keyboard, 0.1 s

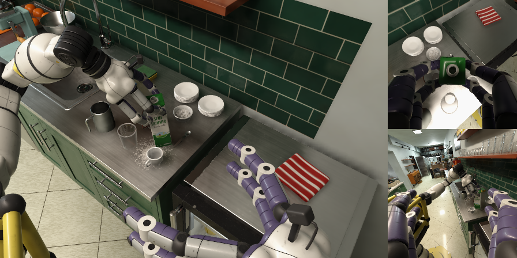R 7 441 255, -68 17 71, 73 12 67, 202, tips 29 -117 235, 29 116 235, -29 116 235, -29 -116 235. L -138 717 752, 56 82 15, 26 0 -97, 59, tips 30 43 233, 29 -42 234, -29 -35 233, -29 36 232. Camera 910, 1 74 67, 100 -2 0

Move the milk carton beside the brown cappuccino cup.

L> d3 w1 j1 x15 middle 1 0 -1
